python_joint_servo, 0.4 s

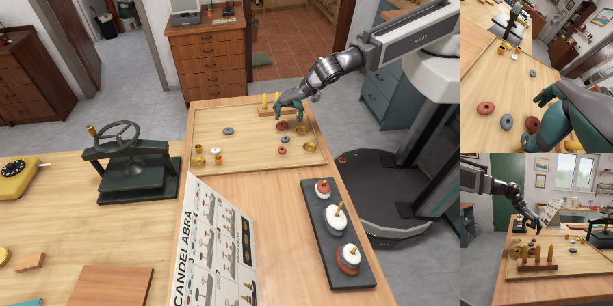R joints -28 80 14 -29 -55 55, 586 221 908, 0 0 -100, 97 -24 -1, 62, tips 15 9 122, 24 86 123, 6 85 123, -9 31 78, -18 32 70. Torso joints 697. Base. Camera 633 1006 1532, 17 -67 -72, -98 -15 -9
arm.servo_j([-0.497, 1.391, 0.014, -0.514, -0.955, 0.952])
arm.gripper.move(0.062)
arm.move_thumb(0.015, 0.009, 0.122)
arm.move_index(0.024, 0.086, 0.123)
arm.move_middle(0.006, 0.085, 0.123)
arm.move_ring(-0.009, 0.031, 0.078)
arm.move_little(-0.018, 0.032, 0.070)
torso.move(0.697)
base.move(0.000, 0.000, 0.000)

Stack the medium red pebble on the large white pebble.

arm.servo_j([-0.356, 1.316, 0.015, -0.525, -0.852, 0.932])
arm.move_middle(0.006, 0.086, 0.123)
arm.move_ring(-0.009, 0.032, 0.078)
arm.move_little(-0.018, 0.033, 0.070)
